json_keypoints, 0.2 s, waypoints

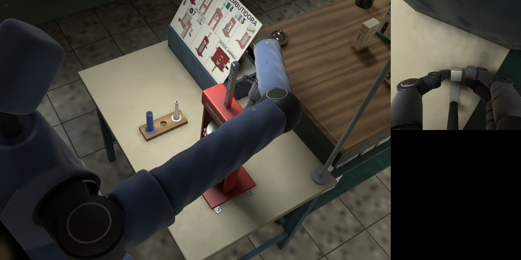R 939 31 31, -1 0 -100, 99 12 -1, 38, tips 0 -30 176, 15 30 178, -15 30 177. Base. Camera 0 -582 1387, 41 41 -81, 76 -64 5
{"arm": {"points": [939.8, 31.1, 150.5, 909.7, 27.3, 30.8, 967.5, 34.5, 30.2], "thumb": [0.0, -30.4, 175.8], "index": [15.2, 30.5, 177.7], "middle": [-15.2, 30.3, 177.4]}, "base": [0.0, 0.0, 0.000]}

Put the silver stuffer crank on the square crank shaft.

{"arm": {"points": [939.8, 29.9, 144.7, 922.2, 27.7, 24.7, 956.5, 32.0, 24.6], "thumb": [0.0, -19.7, 172.4], "index": [15.2, 21.6, 175.8], "middle": [-15.2, 22.2, 175.5]}, "base": [-0.1, 0.0, 0.000]}
